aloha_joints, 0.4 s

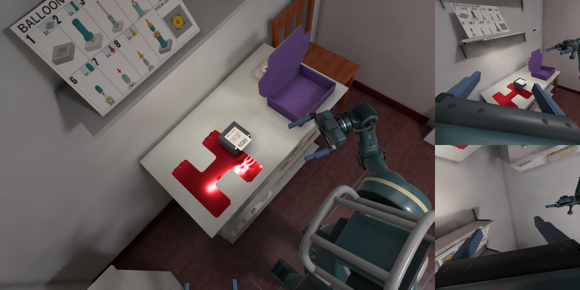R joints 23 34 27 138 -78 79 -10, 351 -188 439, 47 88 -7, -88 47 -4, 110. L joints -7 54 80 142 -58 73 -20, 263 295 498, 76 -64 -7, -61 -68 -40, 110. Torso joints 377. Base. Camera 160 160 1247, 43 -19 -88, -70 -68 -20
[-0.126, 0.947, 1.396, 2.471, -1.019, 1.280, -0.346, 1.00, 0.406, 0.597, 0.463, 2.411, -1.356, 1.372, -0.175, 1.00, 0.377, 0.000, 0.000, 0.000]

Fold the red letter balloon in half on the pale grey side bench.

[-0.127, 0.949, 1.394, 2.472, -1.021, 1.277, -0.344, 1.00, 0.404, 0.596, 0.465, 2.408, -1.355, 1.373, -0.178, 1.00, 0.377, -0.002, 0.008, 0.000]
